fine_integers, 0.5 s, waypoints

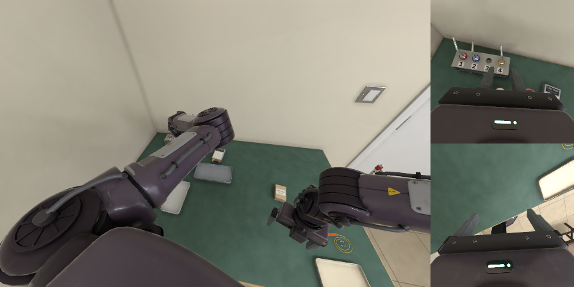R 368 -73 190, 0 0 -100, 0 -100 0, 110. L 608 574 150, 60 38 -71, 54 -84 1, 36. Base. Head 33 43. Camera 126 46 711, 61 40 -68, 55 -84 0
36817,-7272,19050,31403,1,-28,11000,60790,57359,15041,-26132,-7688,-10823,3597,0,0,0,5777,7499

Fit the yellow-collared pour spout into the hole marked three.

36834,-7261,19043,31413,1,-27,11000,63945,59445,11143,-26136,-7694,-10815,3597,2,-5,-3,5791,7525
